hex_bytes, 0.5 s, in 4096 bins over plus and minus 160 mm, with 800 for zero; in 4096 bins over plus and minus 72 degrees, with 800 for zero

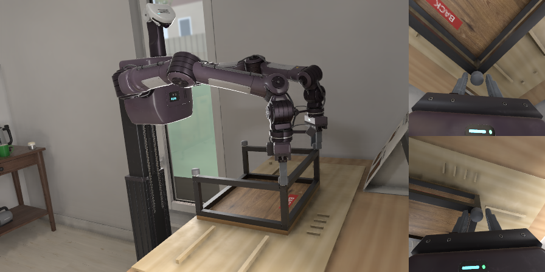R 210 368 1007, 0 100 0, -19 0 -98, 40. L 423 369 1368, 0 100 -1, -12 0 99, 42. Base. Camera 564, -2 21 98, 100 9 0

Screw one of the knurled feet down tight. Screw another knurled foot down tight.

8048007FA8007FC963C678007FA7FD7FD8059D7C64800800800
